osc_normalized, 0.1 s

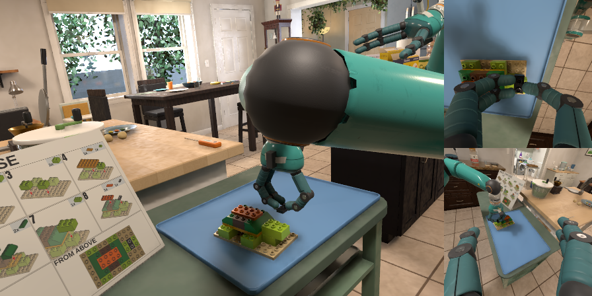R 389 20 1173, 36 86 -37, 93 -31 18, 126, tips 0 -75 146, 12 74 147, -12 74 147. L 392 348 881, 3 -1 -100, -98 -22 -3, 10, tips 0 15 130, 12 -12 131, -12 -12 131. Base. Camera -44 749 1182, 82 -50 -27, -54 -83 -10

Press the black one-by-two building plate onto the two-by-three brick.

[0.000, 0.000, 0.000, 0.000, 0.000, 0.000, -1.00, 0.000, 0.000, 0.000, 0.000, 0.000, 0.000, 0.000, 0.000, 0.000, -0.003, 0.038, -0.026, -0.002, 0.008, 0.012, 1.00, 0.000, 0.000, 0.000, 0.000, 0.000, 0.000, 0.000, 0.000, 0.000, 0.000, 0.000, 0.000]
